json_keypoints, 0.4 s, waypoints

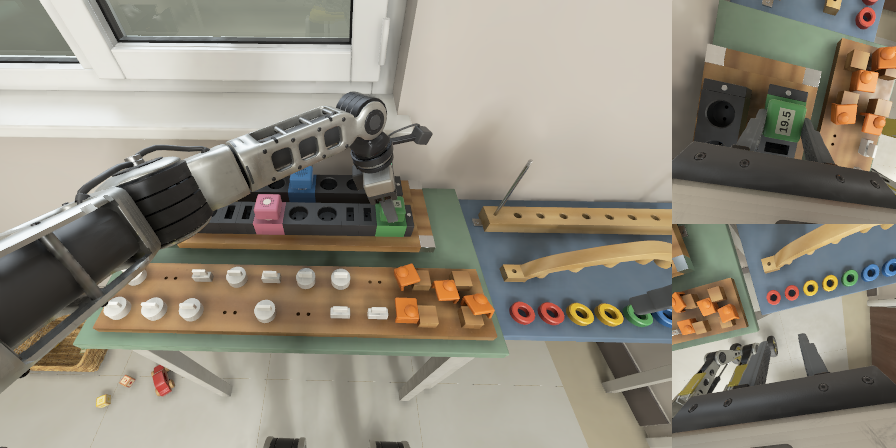R 266 -392 206, 18 0 -98, 0 -100 0, 40. L 508 -96 108, 0 -35 -94, -100 0 0, 47. Base. Head 2 52. Camera 113 3 540, 62 2 -78, 3 -100 0
{"right": {"points": [244.9, -391.4, 324.3, 266.0, -362.0, 206.0, 266.0, -422.0, 206.3]}, "left": {"points": [507.3, -54.2, 220.8, 474.3, -96.3, 108.3, 541.1, -96.5, 108.6]}, "base": [0.0, 0.0, 0.000], "head": [0.027, 0.900]}

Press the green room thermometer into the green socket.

{"right": {"points": [246.7, -391.7, 324.8, 267.6, -362.2, 206.5, 267.6, -422.1, 206.8]}, "left": {"points": [507.7, -54.7, 224.3, 479.3, -95.6, 111.5, 536.1, -95.6, 111.5]}, "base": [0.1, 0.0, 0.000]}
